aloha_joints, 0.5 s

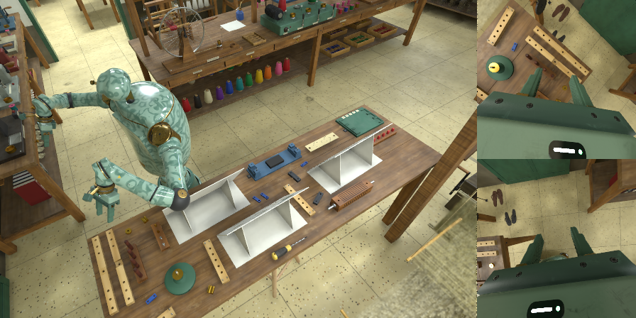R joints 76 60 -40 127 128 -142 -63, 461 -309 345, 45 -6 -89, -15 -99 0, 54. L joints 72 63 -37 127 127 -142 -63, 458 332 344, 45 10 -89, 22 -98 0, 54. Torso joints 322. Base. Camera 450 1144 1279, -44 -50 -74, -70 71 -6
[1.264, 1.103, -0.638, 2.213, 2.217, -2.479, -1.106, 0.49, 1.328, 1.050, -0.704, 2.209, 2.234, -2.476, -1.108, 0.49, 0.322, 0.000, 0.000, 0.000]

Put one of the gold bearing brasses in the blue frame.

[0.900, 1.405, -0.548, 2.243, 1.891, -2.159, -1.030, 0.49, 1.327, 1.050, -0.703, 2.210, 2.232, -2.476, -1.108, 0.49, 0.322, 0.000, 0.000, 0.000]
